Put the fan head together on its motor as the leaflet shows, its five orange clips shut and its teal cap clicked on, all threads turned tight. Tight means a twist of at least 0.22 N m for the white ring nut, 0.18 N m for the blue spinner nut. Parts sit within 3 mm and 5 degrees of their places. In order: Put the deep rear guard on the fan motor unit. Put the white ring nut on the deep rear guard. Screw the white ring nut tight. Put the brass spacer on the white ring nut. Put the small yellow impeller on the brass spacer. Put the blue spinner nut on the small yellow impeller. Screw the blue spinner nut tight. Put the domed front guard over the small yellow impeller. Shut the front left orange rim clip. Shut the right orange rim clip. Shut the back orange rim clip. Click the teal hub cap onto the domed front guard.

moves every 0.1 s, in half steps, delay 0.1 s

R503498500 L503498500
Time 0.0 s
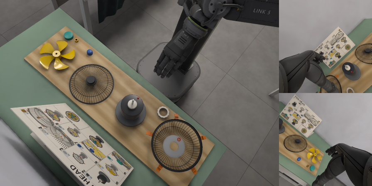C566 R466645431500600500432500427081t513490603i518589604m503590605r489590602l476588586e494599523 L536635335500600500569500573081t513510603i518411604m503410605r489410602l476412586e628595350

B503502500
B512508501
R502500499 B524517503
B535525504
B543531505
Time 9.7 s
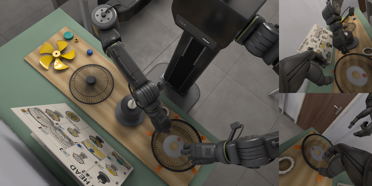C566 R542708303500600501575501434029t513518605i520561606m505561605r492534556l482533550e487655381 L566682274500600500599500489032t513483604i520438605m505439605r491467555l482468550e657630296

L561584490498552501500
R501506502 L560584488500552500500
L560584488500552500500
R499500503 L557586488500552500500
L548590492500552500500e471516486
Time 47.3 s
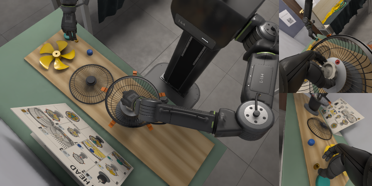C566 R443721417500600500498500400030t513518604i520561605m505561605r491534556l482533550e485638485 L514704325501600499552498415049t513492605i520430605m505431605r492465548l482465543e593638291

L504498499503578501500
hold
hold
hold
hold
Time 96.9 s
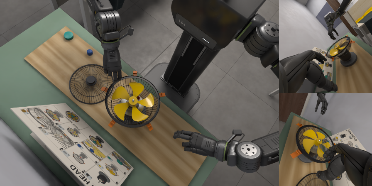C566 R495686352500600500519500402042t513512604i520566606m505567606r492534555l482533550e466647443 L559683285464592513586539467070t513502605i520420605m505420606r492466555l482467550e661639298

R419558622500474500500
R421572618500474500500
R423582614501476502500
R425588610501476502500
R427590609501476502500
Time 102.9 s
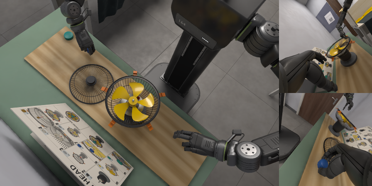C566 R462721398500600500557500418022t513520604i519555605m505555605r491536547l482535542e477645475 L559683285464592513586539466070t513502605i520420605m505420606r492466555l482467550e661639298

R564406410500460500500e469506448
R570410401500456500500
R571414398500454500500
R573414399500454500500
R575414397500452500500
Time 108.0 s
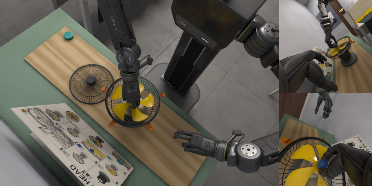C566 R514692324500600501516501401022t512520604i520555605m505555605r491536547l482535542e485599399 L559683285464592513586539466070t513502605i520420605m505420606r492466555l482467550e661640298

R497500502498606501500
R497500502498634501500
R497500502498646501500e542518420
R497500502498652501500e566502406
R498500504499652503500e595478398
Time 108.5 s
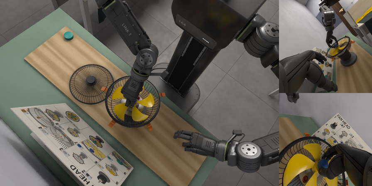C566 R514692324501600501445501417022t512520604i520555605m505555605r491536547l482535542e481610395 L560683285464592513586539467070t513502605i520420605m505420606r492466555l482467550e661640298

R498500504499652503500e622460399
R498500504501646504500e614470412
R499500506501608504500t504523493
R499500506499564503500
hold
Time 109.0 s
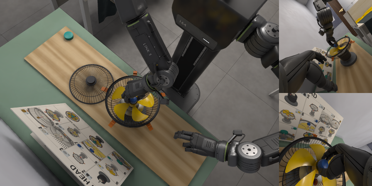C566 R514692324500600501400500493022t512520604i520554604m505555605r491536547l482535542e500605378 L560683284463592513586539467070t513502605i520420605m505420606r492466555l482467550e661640298

R498500504
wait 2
Rt503517496i498492498m500493498
R499500503500498500500t501506499i499497499m500498499
Rt500499500i500501500m500501500
Rt500499500
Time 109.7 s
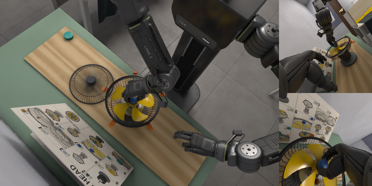C566 R513692325500600500400500500023t513519604i520555605m505555605r491536547l482535542e502605376 L560683285464592513586539467070t513502605i520420605m505420606r492466555l482467550e661640298

R502498503500496500500t500499500i500502500m500502500
R502498503500488500500t500498500i500502500m500503500
R502496503500452500500t500495500i500506500m500508500r500499501l500499501e494478519
R501498504499410498500t500496500i500506500
R501498504499376498500t500499500r500500504l500499503e423500568
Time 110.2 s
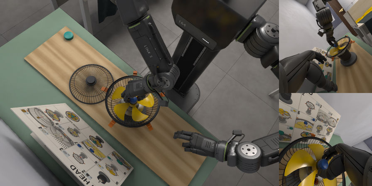C566 R514692324500600501400500492030t512516604i520558605m505559605r491536547l482535543e501604377 L560683284464592513586539467070t513502605i520420605m505420606r492466555l482467550e661640298

R502498506499360498500r500499503l501498504e389530589
R501498504497354499500r500499506l501499505
R499498503497350499500
R501498504497350499500i500501500r500500504l500500503e420530596
R501498504497352499500e434532587
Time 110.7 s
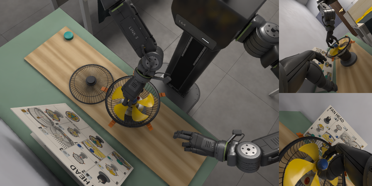C566 R514692325501600502443502418036t512514604i520563605m505564605r491534553l482533548e485606392 L559683285464592513586539467070t513502605i520420605m505420606r492466555l482467550e661640298

R501496504497366499500e459518560
R498496504496384498500
R496494498493402497500e483514521
R497494495493406497500
R497496495496400498500
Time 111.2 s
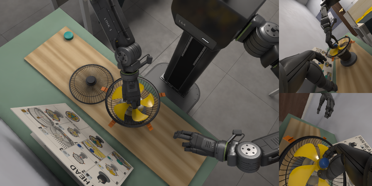C566 R514692326499600503527503404037t512515604i520564605m505564605r491534555l482533550e477609403 L560683285464592513586539467070t513502605i520420605m505420606r492466555l482467550e662640298

R498498501498390497500
R498498504498374497500e481628479
R501498504498362494500
R502496503498354494500e527580426
R505496504498358494500t500503500i500498500m500497500e545548406
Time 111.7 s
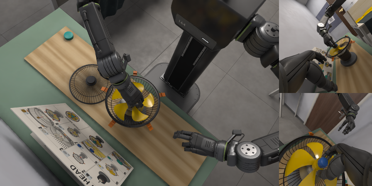C566 R513692325498600501585503447037t512515604i520564605m505564605r491534555l482533550e471630403 L559683285464592513586539467070t513502605i520420605m505420606r492466555l482467550e662640298

R504496502498394497500t500508500i500493500m500492500
R502498503499438498500t500504500i500496501m500496500
Rt501507499i499498500m500497499
R501498504500494500500t501512497i499495499m500495498r500500498l500500498
Rt502520494i499491497m500491496l501500498
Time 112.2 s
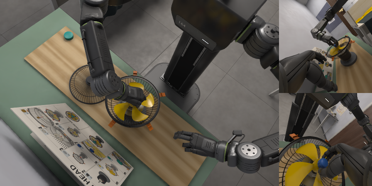C566 R514692324500600500600500509027t513520604i520560605m505559605r491534555l482533550e477636391 L560683284464592513586539467070t513502605i520420605m505420606r492466555l482467550e662640298

R499500503500510500500i499491498r500500498
R499500503501546502500t502519494i499490498m500490497r500500498l501501498e483486529
R501498504501586502500r500500498
R501498504501620502500m499490497r500500498l500500498e462456579
R499500503498634501500t502517495i499491498m499491497r500500498l500500498
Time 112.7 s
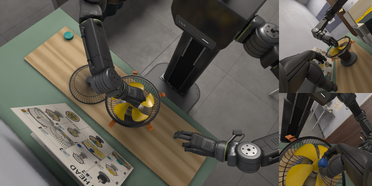C566 R514692325499600501600501491022t513523604i520558605m506558605r492534552l483534547e475634395 L560683284463592513586539467070t513502605i520420605m505420606r492466555l482467550e662640298

R499500503497636499500t502519494m499490497r500500498e489408558
R501498502496632498500r500500498l500500498
R501498502495610496500m500491497r500501498e550350495
R504498502497582495500i498490497r500501498l500501498e577348467
R500498500498562497500e599360449
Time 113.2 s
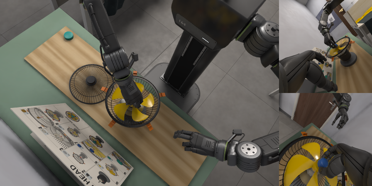C566 R514692325498600501557502418022t513522604i521557605m505556605r492534549l482534544e474616404 L560683285464592513586539466070t513502605i520420605m505420606r492466555l482467550e661640298

R502500503501548497500t502521493i498492498r500501499e578404458
R501500504502544499500e513484494
R501500504502542499500e466540518
R497500502500546500500e448566526
R497498502498570501500t506520494r500501499
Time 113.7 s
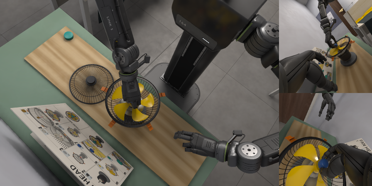C566 R514692325501600501525501403022t510522604i520557605m505557605r492536548l482535543e483601400 L560683284463592513586539467070t513502605i520420605m505420606r492466555l482467550e661640298

R498498501499600503500
R499498498499626503500e504542453
R499498498497640502500e531522428
R499498498497644502500e553508410
R498500501498646504500e579488400
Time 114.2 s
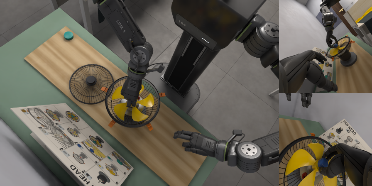C566 R514692325501600502462502407022t513523604i520558605m505557605r492536547l482535543e480610397 L560683285464592513586539467070t513502605i520420605m505420606r492466555l482467550e662640298

R498500501501646504500e611460397
R498500501502640503500e635442403
R498498501501606504500e614452429
R498498501499566503500
R497498502499530503500
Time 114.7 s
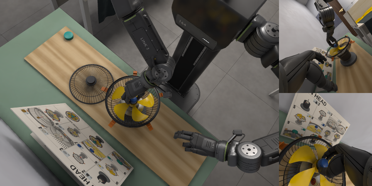C566 R514692325501600500404501474022t513522604i520557605m505556604r492536547l482535543e499603380 L560683284463592513586539467070t513502605i520420605m505420606r492466555l482467550e661640298

hold
hold
hold
Rt502517495i499494498m500494498
Rt501507498i499498499m500498499
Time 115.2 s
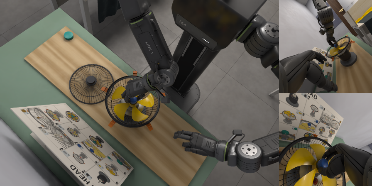C566 R514692325500600500401500486022t513522604i520557605m505556605r492536547l482535543e503602378 L560683285463592513586539467070t513502605i520420605m505420606r492466555l482467550e661640298

R498500501500498500500t500499500i500501500m500501500
R498500501500496500500t500499500
R499498503t500499500i500502500m500502500
R501498504501488502500t501499500i500503500m500503500
R501498504500454500500t501496500i500506500m500506500r500500501l500500501
R501500504502414499500t501496500i500504501r500498503l500500502e443504544
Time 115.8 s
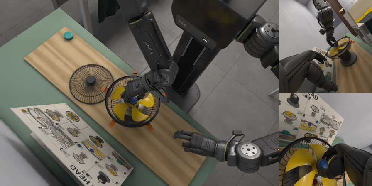C566 R514692325500600500401500484028t512518604i520559605m505558605r492536547l482535543e502602378 L560683284464592513586539467070t513502605i520420605m505420606r492466555l482467550e661640298

R501500504502382499500t500497500r500499503l500499502e395536573
R501500504500366500500t500499500i500501500r500498505l500498505e379554588
R498498504497358499500r500499503l500499503
R498498504497356499500m501500501r500500502e419524594
R501496504497356499500r500500502l501500501e433526590
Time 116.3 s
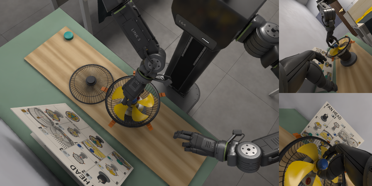C566 R514692325501600502435502424036t513514604i520563605m505563605r492534552l482533547e486607390 L559683285464592513586539467070t513502605i520420605m505420606r492466555l482467550e661640298

R503498505497358499500l501500501e447526575
R501498504496372498500
R498496501496388498500r500500502l500500501e480512528
R495494496493400497500l500500502
R497494495494400499500
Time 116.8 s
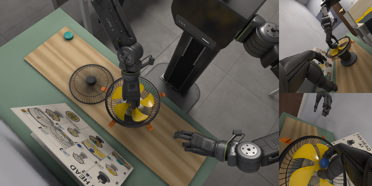C566 R514692326499600503520503402036t513514604i520563605m506563606r492534554l482533548e477609403 L560683285464592513586539467070t513502605i520420605m505420606r492466555l482467550e662640298

R499496498496392498500
R499498503498378497500
R501498504499366496500e495614465
R501498504498358494500
R502498503498356494500e538562413
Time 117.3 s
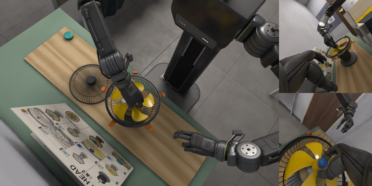C566 R513692325497600501581503441036t513515604i520563605m506563606r492534555l482533550e471629404 L559683285464592513586539467070t513502605i520420605m505420606r492466555l482467550e662640298

R504496502499378496500t500506500i500495500m500494499e545530413
R504496502501420497500t500511500i500490500
Rm500494500
R501498504500488500500t500504500i500501500m499500500
Rt500504498i499498499m499498499
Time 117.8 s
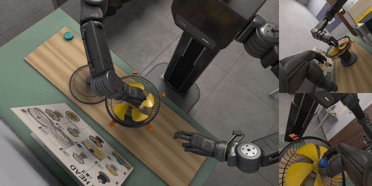C566 R514692324500600500600500508025t513521605i520558606m506558605r492534555l482533550e477636391 L560683284464592513586539467070t513502605i520420605m505420606r492466555l482467550e662640298

R498500504500504500500t501513496i499494498m499494498r500500498l500500498
R499500503500526500500t502518494i499489497m500490496
R499498503501566502500t501514496i499492498m500493497r500500497l501500498e475486544
R499498503499604503500i499492498m500493497l501500498e464468571
R499498503498630501500t501514496m500493498r500500498e465446580
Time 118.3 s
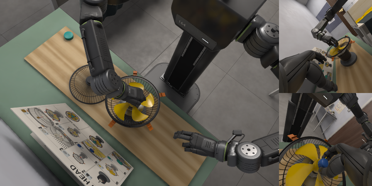C566 R514692325500600501600500498023t513522604i521557605m505557604r492534553l482533548e476635393 L560683284464592513586539467070t513502605i520420605m505420606r492466555l482467550e662640298

R499498503497638499500t502516495i498491498m500492498r500500498l500500498
R501498502496634498500t502518495i498490498m500491498r500500498l500500498e503386544
R501498502498622497500t502520494i498489497m500490497r500500498
R501498502497596495500r500500498l500500498e561350480
R501498502498572497500t501521493r499500498
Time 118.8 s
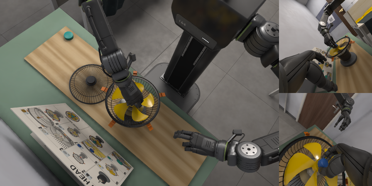C566 R514692325498600501563502422022t514522604i520557605m505556605r492534550l482533545e473619404 L560683285464592513586539467070t513502605i520420605m505420606r492466555l482467550e661640298

R499498503498554497500l500501498e600370448
R502498506502544499500e556432471
R501498504502540499500t501522492r500501499
R499500503500542500500t501521493i498491498m500492497l500501499e459546521
R498498504500554500500t503521493r500501499e447570525
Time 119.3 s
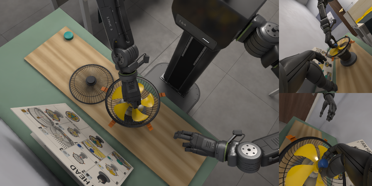C566 R514692325500600501528501404022t512522604i520556605m505557605r491534548l482534543e485599399 L560683284463592513586539467070t513502605i520420605m505420606r492466555l482467550e661640298

R497498502498584501500t504521493m500490496r500501499
R498498501498612501500i498489497r500501499
R498498501498632501500e513540445
R498498501498642501500e540514421
R498498501498644501500e565498407
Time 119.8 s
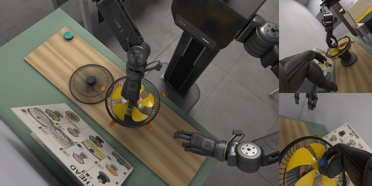C566 R514692325501600501473502404022t512522604i520557605m506557605r492536547l482535543e479610399 L560683285464592513586539467070t513502605i520420605m505420606r492466555l482467550e662640298

R498498501499644503500e591476399
R499500503501644504500e619454398
R499498503502630503500e629446412
R499498503501590504500t503522493i498491497m499492497
R499496503499550503500
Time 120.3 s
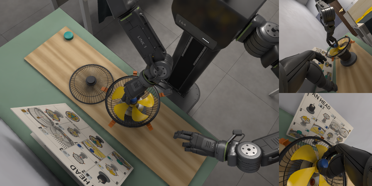C566 R514692325501600500406501465022t512521604i520556605m506556604r492536547l482535543e496605381 L560683285464592513586539467070t513502605i520420605m505420606r492466555l482467550e661640298

R499498506
hold
hold
hold
R498498504t502514497i499494499m500495499
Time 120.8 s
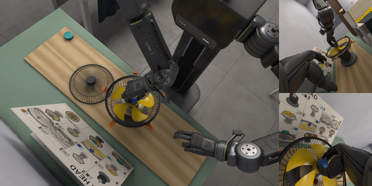C566 R514692325500600499401500486022t512521604i520556605m505556604r492536547l482535542e502602378 L560683285464592513586539466070t513502605i520420605m505420606r492466555l482467550e661640298

Rt500502500i500499500m500499500
R498498504502498499500t500499500i500501500m500501500
R499498503502496499500t500499500i500502500m500502500
Rt500499500i500502500m500503500
R501500504500490500500t500499500i500503500m500503500
R499500503500454500500t500495499i500505500m500505500r500500501l500499502e486488519
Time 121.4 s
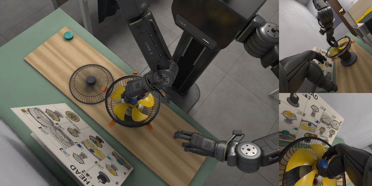C566 R514692324501600500401501485027t512518605i520558605m505558605r492536547l482535542e502602378 L560683284464592513586539467070t513502605i520420605m505420606r492466555l482467550e661640298

R501500504500414500500r500499503e446500545
R501498504500380500500t500497500r500497504l500498505e397536573
R501498504500364500500r500499505l500500503e378552591
R498498504497360499500l500500502
R498498504497358499500t501501500r500500503l501500501e418526593
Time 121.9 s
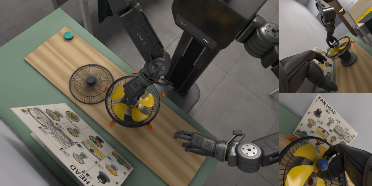C566 R514692325501600501422501437037t512514604i520563605m505563605r492533551l482533547e490605386 L560683285463592513586539467070t513502605i520420605m505420606r492466555l482467550e661640298

R501498504497356499500l500500501e430528589
R502498506499358498500r500500502l500500501e446524576
R501498504496372498500r500500502l500500501
R498496501496388498500l500500501e483508529
R498494497493404497500l501499502
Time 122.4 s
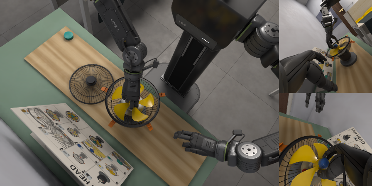C566 R514692325499600503505503400036t513515604i520563605m505563605r492534555l482533548e477610402 L560683285463592513586539467070t513502605i520420605m505420606r492466555l482467550e662640298

R497494495494404499500l500500501
R499496498496394498500
R498498501498380497500l500500501
R499498506498368494500e492618467
R501498504498360494500
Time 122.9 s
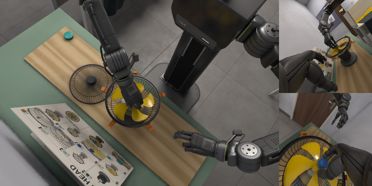C566 R513692324497600502568503426036t513515604i520563605m505563605r492534556l482533549e471624405 L560683285464592513586539467070t513502605i520420605m505420606r492466555l482467550e662640298

R502496503498356494500e535564417
R504496502499374496500t500505500i500495500m500496500e545534413
R504498502499416498500t500510500i500490500m500490500
Rt500504500i500498500m500499500
R501498504500486500500t500510498i499496499m500497499r500500498l500500498
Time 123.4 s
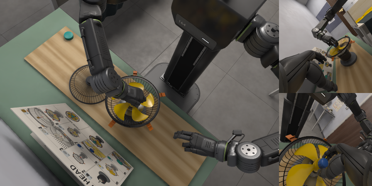C566 R514692325500600500600500503028t513519604i520560605m505560605r492534556l482533550e476636393 L560683284464592513586539467070t513502605i520420605m505420606r492466555l482467550e662640298

Rt501517495i499493498m500495498l501500498
R499498503500502500500t501519494i499491497m500492497r500500497
R501498502500522500500t502520494i499488497m500490497l501501498
R501498502501562502500m500489497r500500498l501500498e476484546
R501498504499602503500m500490497r500500498
